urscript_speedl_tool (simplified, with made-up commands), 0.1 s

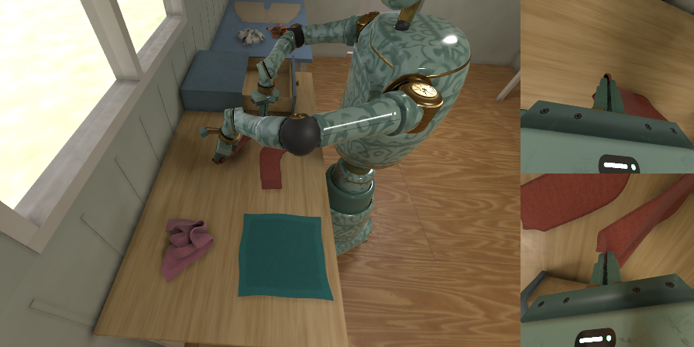R 26 702 914, -5 100 -3, -87 -6 -49, 4. L -150 699 651, -39 92 10, 5 -9 99, 3. Base. Camera 813, 1 77 63, 100 -2 0

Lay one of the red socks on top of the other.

right: speedl(in_tool([0.069, -0.146, -0.033, 0.04, 0.01, -0.10]), a=5)
right: rq_move(248)
left: speedl(in_tool([-0.179, -0.003, -0.079, 0.03, -0.59, -0.16]), a=5)
left: rq_move(248)
set_base([0.000, 0.000, 0.00])
